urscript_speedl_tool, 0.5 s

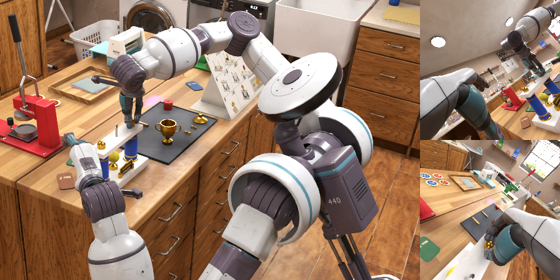R -187 901 1630, -1 100 0, 16 0 99, 17, tips 20 39 153, 35 77 154, 8 77 154. L -286 858 1271, -38 66 65, 33 75 -57, 119, tips 21 14 152, 30 -130 154, 6 -130 154. Base. Camera 1081, 4 51 86, 100 -8 0

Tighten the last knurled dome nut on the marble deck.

speedl(in_tool([-0.003, 0.000, 0.000, 0.01, -0.02, -1.93]), a=5) # right
rq_move(187) # right
set_thumb([0.001, -0.017, 0.000]) # right
set_index([-0.001, 0.013, 0.000]) # right
set_middle([0.001, 0.018, -0.001]) # right
speedl(in_tool([0.000, 0.000, 0.000, 0.00, 0.00, 0.00]), a=5) # left
rq_move(0) # left
set_thumb([0.000, 0.000, 0.000]) # left
set_index([0.000, 0.000, 0.000]) # left
set_middle([0.000, 0.000, 0.000]) # left
set_base([0.000, 0.000, 0.000])
